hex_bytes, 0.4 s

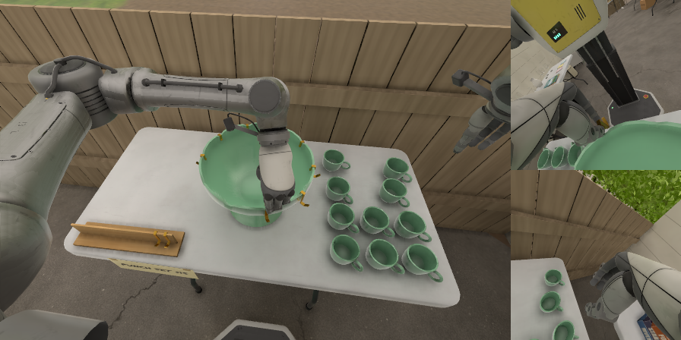R 491 382 396, -1 100 2, 84 0 54, 34, tips 14 25 134, 25 76 136, 6 76 136, -11 77 131. L 29 465 280, -1 100 -2, -17 1 98, 1, tips 16 -37 134, 17 -61 136, 7 -48 68, -11 -46 60. Base. Head 7 50. Camera 728, 0 77 64, 100 0 0

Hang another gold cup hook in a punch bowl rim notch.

8017FB7FD800800800AB18008008008008008008008008008008008007B880D80E7F07FC7E6FFF800800800800800800800800800800800800800800800800800
